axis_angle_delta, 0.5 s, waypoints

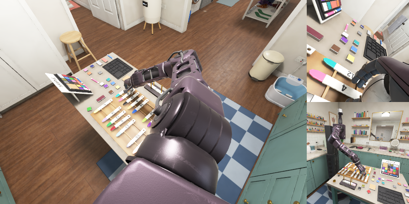R 442 -478 47, 4 3 -100, 88 -47 2, 26, tips 12 20 105, 20 58 106, 6 59 106, -9 33 56, -18 33 50. Base. Head -64 56. Camera 82 -67 706, 24 -50 -83, -90 -44 0

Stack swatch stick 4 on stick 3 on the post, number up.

position: 1.7 1.4 -1.9; rotation: 0.01 -0.01 1.00 10.9; gripper: 2.6; thumb: 0.0 0.0 0.0; index: 0.0 0.0 0.0; middle: 0.0 0.1 0.0; ring: 0.0 0.1 -0.1; little: 0.1 0.0 -0.1
base: 0.0 0.0 0.0
head: 0.1 0.0
